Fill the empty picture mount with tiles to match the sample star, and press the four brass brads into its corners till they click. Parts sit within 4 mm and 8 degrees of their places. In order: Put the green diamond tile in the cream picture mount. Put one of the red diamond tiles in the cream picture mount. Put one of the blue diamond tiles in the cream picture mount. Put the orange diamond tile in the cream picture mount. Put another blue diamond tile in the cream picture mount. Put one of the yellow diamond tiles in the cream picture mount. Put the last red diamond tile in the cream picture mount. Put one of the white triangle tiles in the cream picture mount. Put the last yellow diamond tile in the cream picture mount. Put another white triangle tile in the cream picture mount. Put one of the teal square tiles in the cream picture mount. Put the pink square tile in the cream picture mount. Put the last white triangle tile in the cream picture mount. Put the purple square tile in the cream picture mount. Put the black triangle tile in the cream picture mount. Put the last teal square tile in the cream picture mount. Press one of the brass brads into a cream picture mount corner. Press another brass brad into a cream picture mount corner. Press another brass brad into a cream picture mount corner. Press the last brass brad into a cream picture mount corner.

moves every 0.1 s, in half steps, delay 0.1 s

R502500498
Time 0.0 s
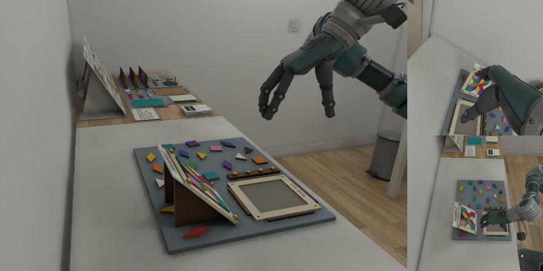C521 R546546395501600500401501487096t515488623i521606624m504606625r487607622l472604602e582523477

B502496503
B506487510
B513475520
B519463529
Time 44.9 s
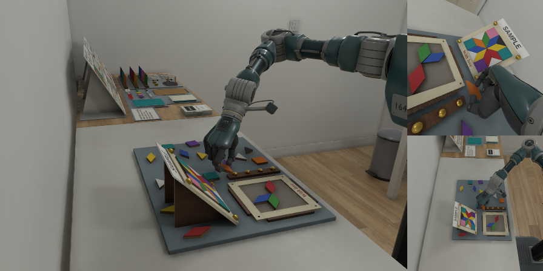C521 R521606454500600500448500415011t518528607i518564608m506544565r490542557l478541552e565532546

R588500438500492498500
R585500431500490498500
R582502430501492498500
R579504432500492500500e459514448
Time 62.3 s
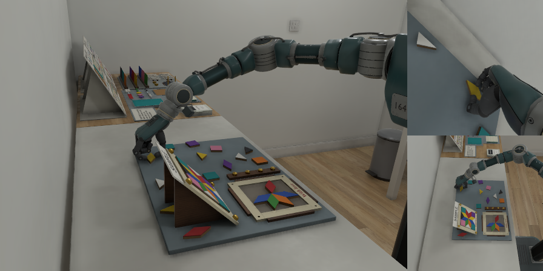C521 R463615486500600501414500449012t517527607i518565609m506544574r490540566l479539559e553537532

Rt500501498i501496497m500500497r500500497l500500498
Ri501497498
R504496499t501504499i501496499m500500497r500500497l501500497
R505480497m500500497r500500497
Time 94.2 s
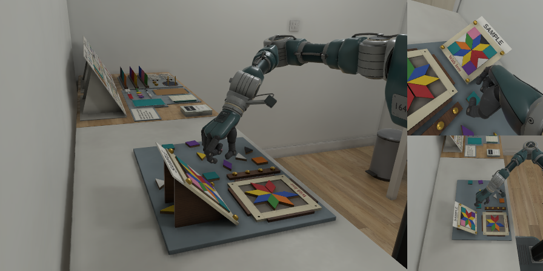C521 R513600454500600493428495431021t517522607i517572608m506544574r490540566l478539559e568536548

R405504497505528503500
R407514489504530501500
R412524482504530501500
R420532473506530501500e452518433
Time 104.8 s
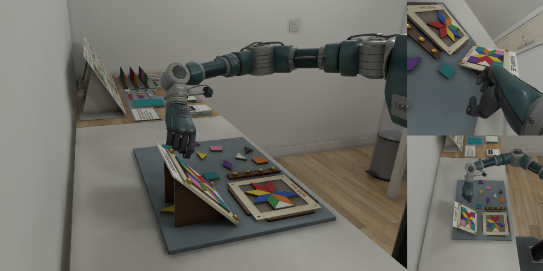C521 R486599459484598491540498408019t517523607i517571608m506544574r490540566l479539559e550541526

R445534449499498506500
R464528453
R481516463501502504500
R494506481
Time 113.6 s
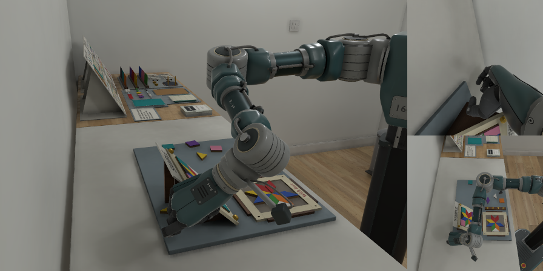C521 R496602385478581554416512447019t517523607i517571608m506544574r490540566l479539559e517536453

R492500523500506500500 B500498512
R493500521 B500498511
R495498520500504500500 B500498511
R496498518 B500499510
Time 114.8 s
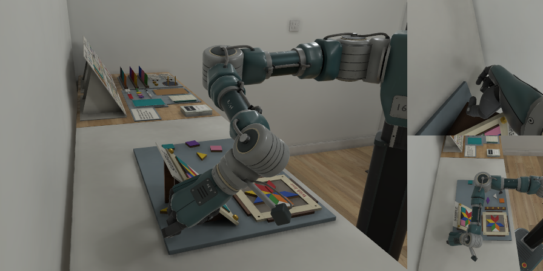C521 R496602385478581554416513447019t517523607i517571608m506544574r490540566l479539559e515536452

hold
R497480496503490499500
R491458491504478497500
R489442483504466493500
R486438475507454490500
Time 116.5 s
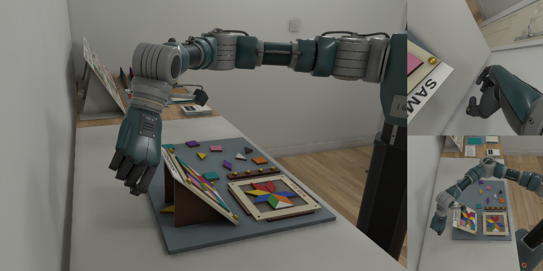C521 R469580387454587515532533411019t517523607i517571608m506544574r490540566l479539559e513529475

R488534510514442494500
R491536509516442495500e501508451
R494536508517442498500e502506445
R495534506518442500500
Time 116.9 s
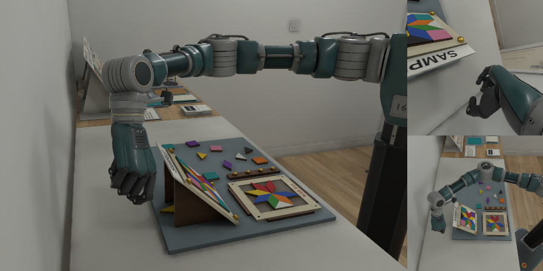C521 R466586389455589506565537433019t517523607i517571608m506544574r490540566l479539559e513531467

R494538508517442502500
R495538509517442502500
R496538512516442504500
R496534512515444506500
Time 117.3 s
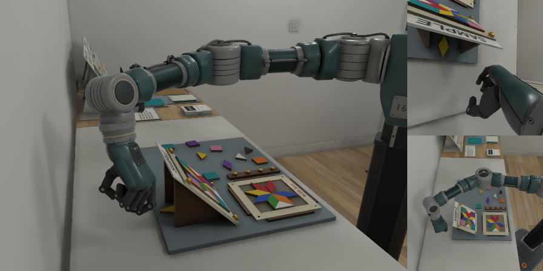C521 R463596390455589496588543478019t517523607i517571608m506544574r490540566l479539559e514534456

R500530522513448505500
R506522528511452501500
R513516527510462498500e501500503
R519510519508474497500
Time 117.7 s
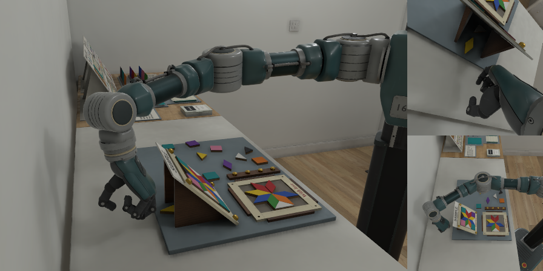C521 R463603394457589487588544518019t517523607i517571608m506544574r490540566l479539559e515536453

R515502510504488497500
hold
hold
hold
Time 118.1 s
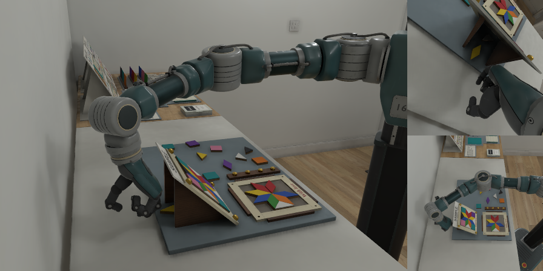C521 R465604397461591485586542530019t517523607i517571608m506544574r490540566l479539559e515536454

hold
hold
R490490506497488501500
R477484513495478502500
R473480517494476503500
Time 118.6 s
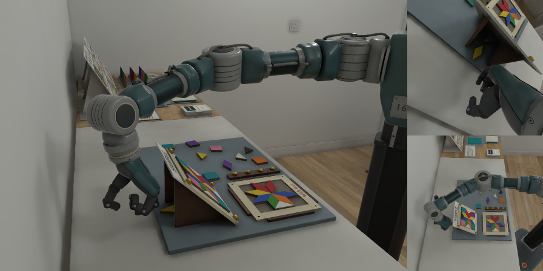C521 R463603397462590482584543534019t517523607i517571608m506544574r490540566l479539559e515535454

R476482517494478503500
R486488509496486503500
hold
hold
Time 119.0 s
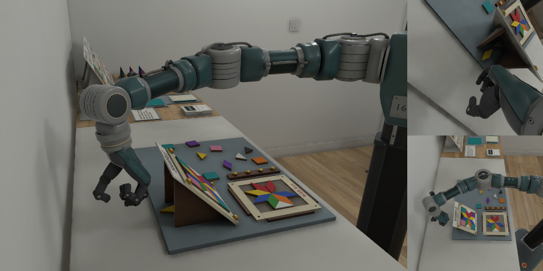C521 R459600399463589474578545543019t517523607i517571608m506544574r490540566l479539559e514534456

hold
hold
hold
Rt502518501i503494502m499498493r500498494l500499495
Ri503494503
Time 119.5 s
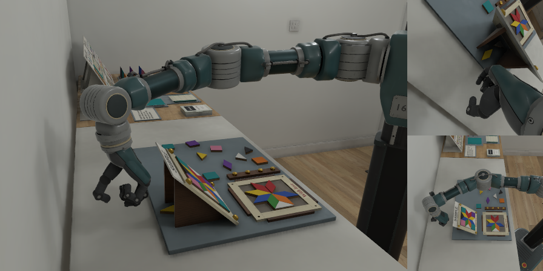C521 R459600399463589474578545543018t517524607i517571608m506544574r490540566l479539559e514534455

Rt503524495i503494503m499498494r500498495
Rt503523492i502509504m500498495r500499497
Rt503523490i501512504
Rt504521487i501512503m500499498
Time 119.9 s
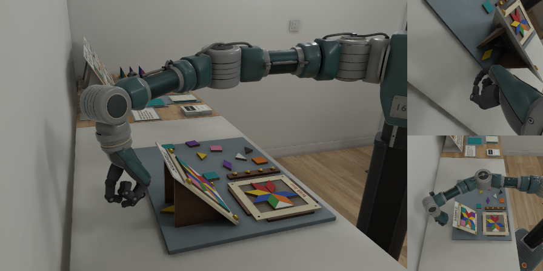C521 R459600399463589474578545543000t521554602i521571613m506541565r490538559l479538554e514534455

Rt504519487i501513502
Rt503516490i501513501
Rt503515491i501513501
R504498502t502512492i501513500
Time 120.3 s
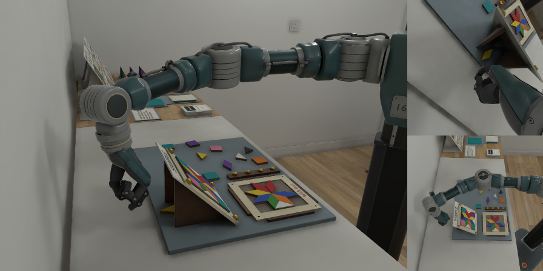C521 R459601399463589474578545543000t525573593i522588616m505542564r490538559l479538554e514534455

Rt501508495i501513499
Ri501513498
R505498503500502500500i501513497
R509498509502510496500t500501501i501513496
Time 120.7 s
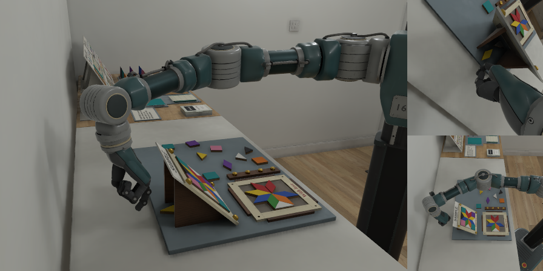C521 R459601399463589474578545543000t526583586i523605615m505540564r490538559l479538554e514534455

R516498517506520492500i501513495
R520502526508534489500i501512495
R525510534510544485500i501509496
R532516542512546481500i501507497
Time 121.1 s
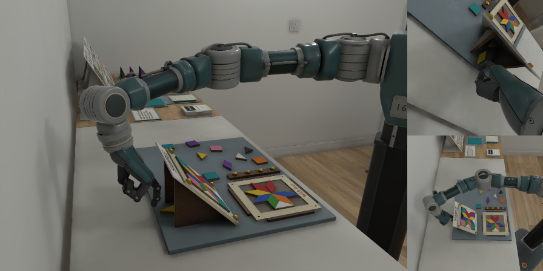C521 R461601403464592483586539532000t526584587i525620610m505540564r490538559l479538554e514535456

R536520544510544481500i501505498
R536516535506536488500i500504499
R534510522502524496500i500504499e496498538
R524502510500512500500i500504499
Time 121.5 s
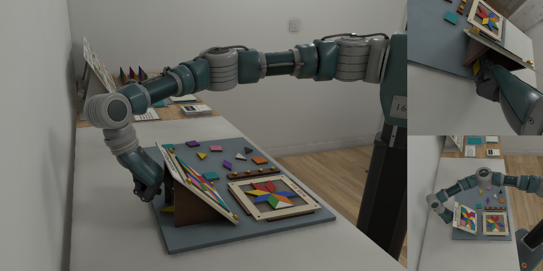C521 R469605412473596501596527503000t526584587i526628606m505540564r490538559l479538554e514538463

Ri500504498
Ri501504498
R503500499i501504498
Ri500504498
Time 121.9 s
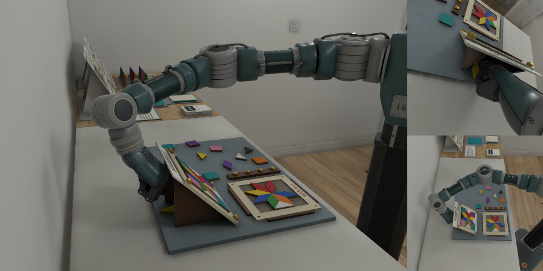C521 R470606413473596502596527500000t526584587i526634604m505540564r490538559l479538554e513537467

Ri500504497
Ri500504497
Ri500504497
Ri500503498
Ri501503497
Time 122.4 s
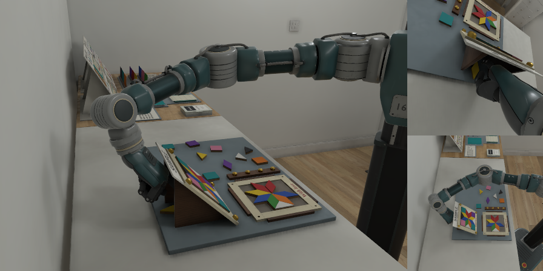C521 R470606413473596502596527500000t526584587i527642598m505540564r490538559l479538554e513537467

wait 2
R504510502i500501500
R504520502
R504524502498500499500
R502518501i500500499
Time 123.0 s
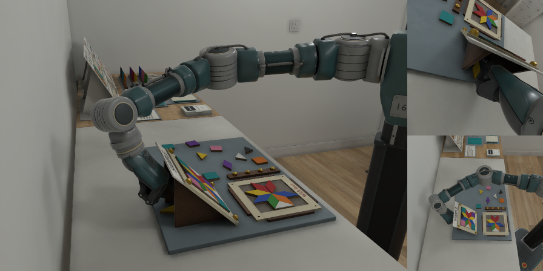C521 R471608413473596502596527500000t526584587i527644597m505540564r490538559l479538554e513538466

R495508504500500504500i500501498
R487496507501500507500i499500500
R483492511500500509500
R481490510498500508500i500499501
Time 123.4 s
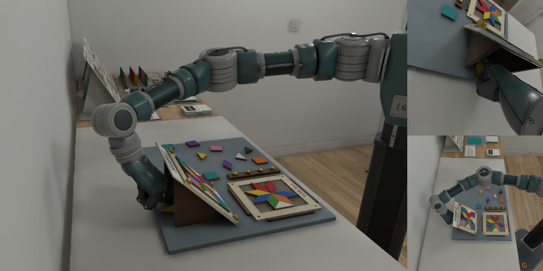C521 R469611414471596501596529500000t526584587i527644596m505540564r490538559l479538554e513539466

R481490510498500508500
R484492510501500507500
R492496507
R501498503501500503500
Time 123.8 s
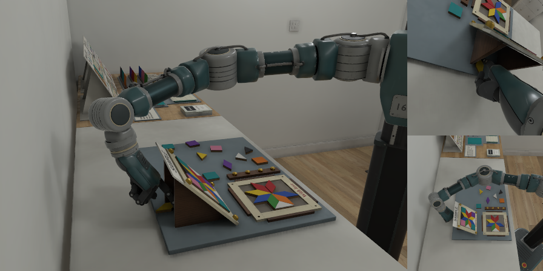C521 R464609416466594501594534500000t526584587i527643597m505540564r490538559l479538554e513538467

hold
hold
R504488502
R503480499
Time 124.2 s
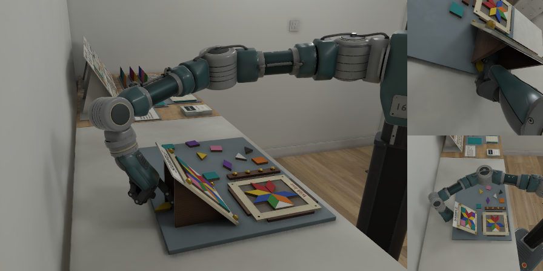C521 R463609416465594501594535500000t526584587i527643597m505540564r490538559l479538554e513538467

R498478490498502504500
R493480478498504508500
R485476465497506510500
R480472456494508512500
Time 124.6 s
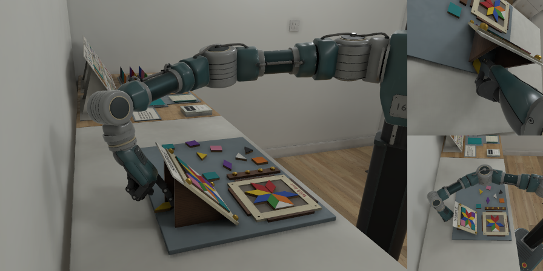C521 R462605414462593501593538498000t526584587i527643597m505540564r490538559l479538554e513536466

R486472445496512516500
R494472438500518518500
R504480445502514517500e506484458
R508490463502506513500e505492473
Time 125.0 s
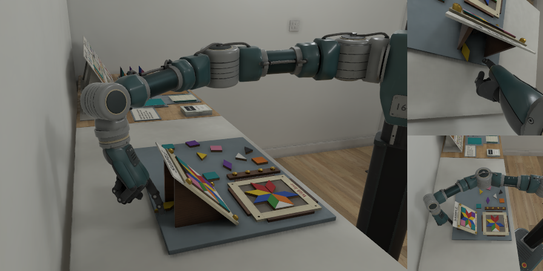C521 R458599402453588503587547489000t526584587i527643597m505540564r490538559l479538554e514535458

R507496483501500507500e503502486
Re502504492
R504498500499500502500
hold
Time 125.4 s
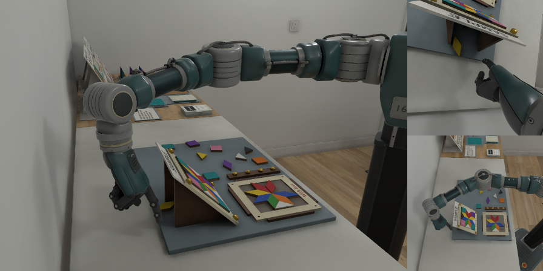C521 R458598397447585505584553488000t526584587i527643597m505540564r490538559l479538554e514533455

hold
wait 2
R505496503
hold
hold
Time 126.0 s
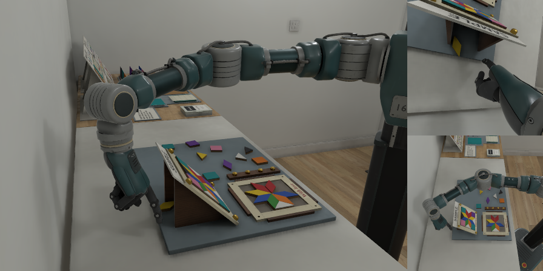C521 R458598397447585505584553487000t526584587i527643597m505540564r490538559l479538554e514533455

hold
Rt495471516i490466524m501503510r500503508l500501505
Rt490439519i488442522
Ri491448512
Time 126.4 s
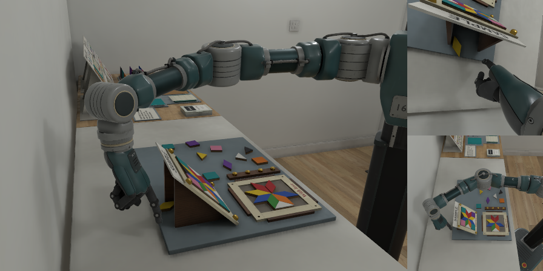C521 R458598397447585505584553487000t526578592i524636605m506541567r490538561l479538556e514533455

R505498503501502498500i498470491
R511502513501508494500i501484489
R517506527499516488500t500497500i502489492
R523512546499522477500t500501499i500500501r500500499
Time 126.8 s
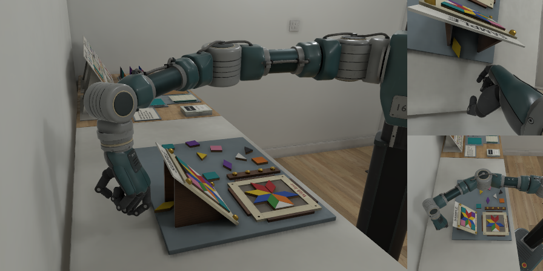C521 R459599398449586507585551486022t517524606i516579611m506543574r490541566l479539559e514533456

R529520560498528465500t501508498i501496499m500500498r500500498l501500499
R532532564496532460500t500499500i500498499m500501500r500499500l501500500
R536540560495532457500t500502499i501490495m500500499r500500499l500500499
R548532550500522457500t500496501i500498499m500500501r500500501l500500501
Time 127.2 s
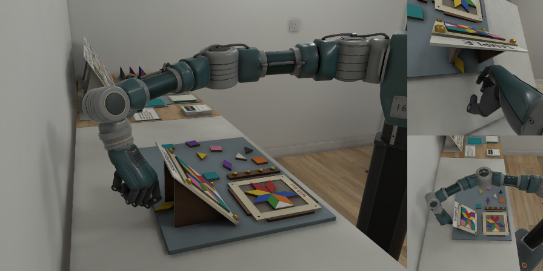C521 R466604410472595514589531467016t517527605i517573608m506543573r490540565l479539559e513537463

R557520537506508458500t500502500i501496499r500500499l500501500
R551512522504500466500t500497501i500502502r500500501l500500501
R538510513503498477500
R520506508502498488500i499502501
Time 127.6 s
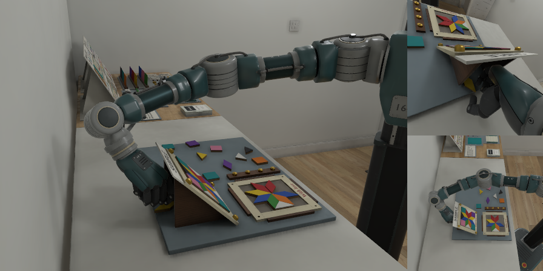C521 R477609418503599516591504458015t517526606i517568607m506543574r490540565l479539559e514543465

R510500503
hold
hold
R509506500e501496494
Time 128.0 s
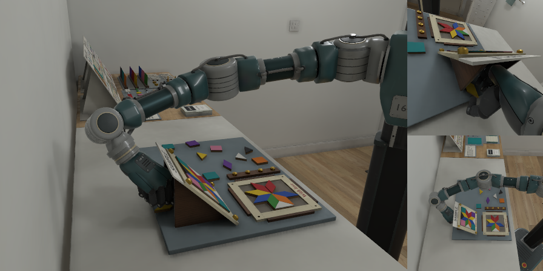C521 R479610419508598517591499459019t517523606i517570608m506543574r490540566l479539560e514544464

R515512501502500501500e500498500
R519510503499500502500
R520510506
R514510507498500499500
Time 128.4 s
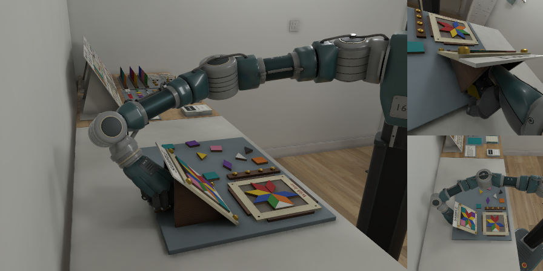C521 R481612419508598518591500459019t517523606i517570608m506543574r490540566l479539560e514543466

R511512506
hold
hold
R504498502
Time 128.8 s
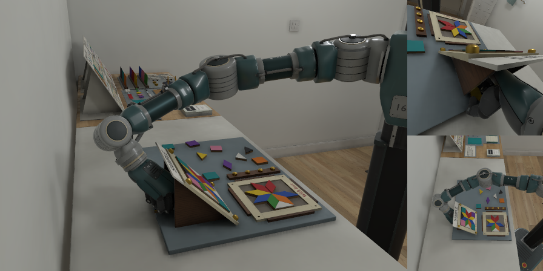C521 R483615420508598517591499459019t517523606i517570608m506543574r490540566l479539560e514544469

hold
Rt500503500i500497500
Rt501505500i501495500
Ri501495500
Rt500503500i500495500
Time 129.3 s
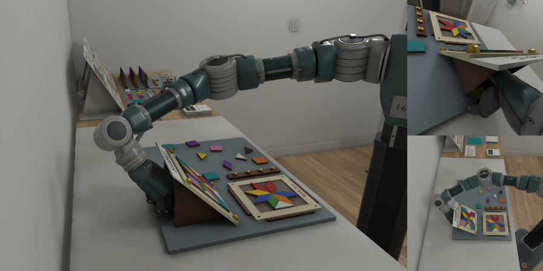C521 R483615420508598517591499459013t517527606i517567608m506543574r490540566l479539560e514544469

Rt500499500i500499500
Rt499499499i500498498r500500499l500500499
Rt500501499i501497498m500500497r500500497l501500497
R504492497t500502499
R503486495t500504499i500497499m500500497r500500497l501501497
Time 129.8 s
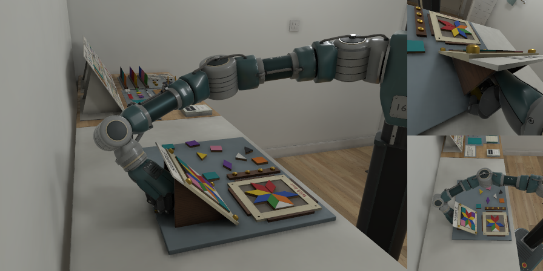C521 R483615420508598517591499459012t517526606i518564607m506543573r490540565l479539558e514544469

R501484494i500496499m500500497r500500497
R498484495499502502500t500503499m500500497l500500498
R489484492498512504500m500500497r500500497l500500498
R478482491498522508500m500500497l500500498
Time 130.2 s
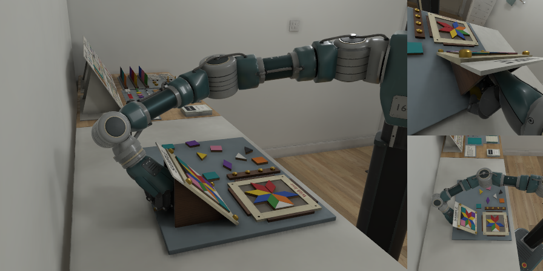C521 R483612419508598516591500459011t517528607i518565608m506544569r491540561l479540555e514543468

R464476486500532513500
R455468483501536519500m500501498r499501498l500501499
R446456483506528528500
R446442487512516533500
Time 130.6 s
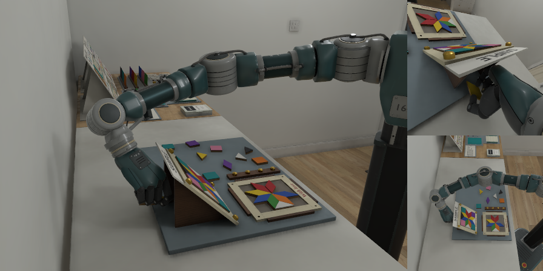C521 R474607415502599515580508440011t517528607i518565608m507544566r490540559l479540553e514541469

R463420497512506524500
R485400508509500514500t500503498r500502499l500501499e496454498
R498392517506498505500e500454504
R507392522504496502500e502462510
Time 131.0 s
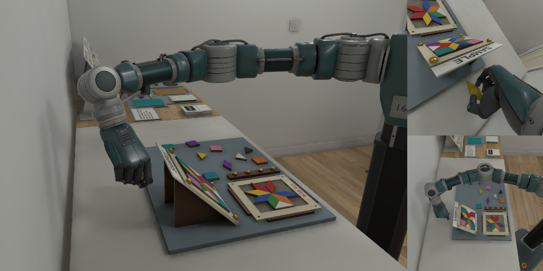C521 R465591415486596523572526436012t517528607i517565608m506545565r490541558l478541553e513532468

R527402526501494498500e501470528
R550418529499492493500e505478547
R576458531497488489500
R595498529493486487500
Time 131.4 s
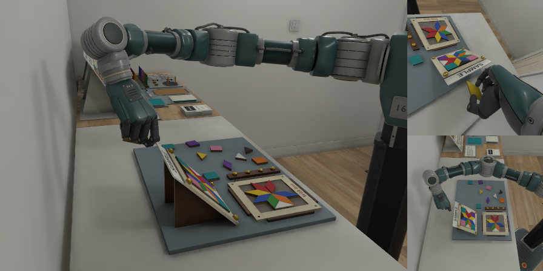C521 R470570420487596523575525439012t518528607i517565608m506545565r490543557l478542552e513525476

R602528529495488488500
R602540526496490487500
R600548525498492487500
R598550524497492489500
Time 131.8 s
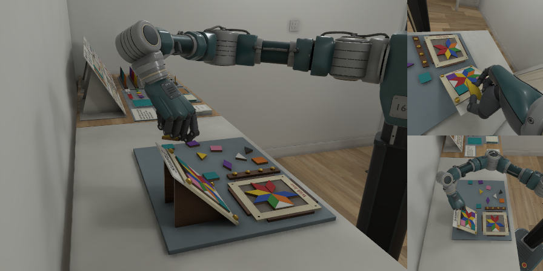C521 R488572425491598519582518445012t518528607i517565608m506545565r490543557l478542552e516529494

R598552524497490489500
R595554525497492489500
R595554525498492490500
R595554525498492490500
